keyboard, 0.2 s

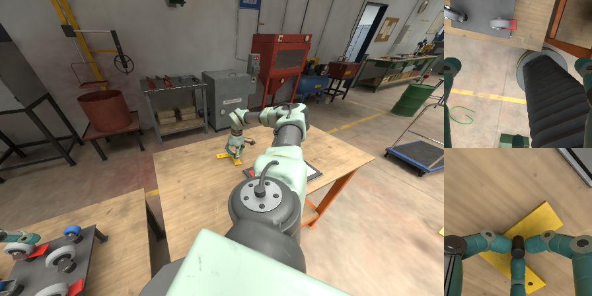R 78 556 656, 0 100 0, -81 0 -59, 17, tips 0 -17 133, 15 9 133, -14 8 133. L -407 319 47, 0 100 0, 39 0 92, 142, tips 0 82 147, 71 -41 147, -71 -41 147. Base. Head -67 37. Camera 580, 0 61 80, 100 0 0

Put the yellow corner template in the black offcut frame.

R> f2 w1 x17 thumb 0 2 0 index -2 -1 0 middle 2 -1 0
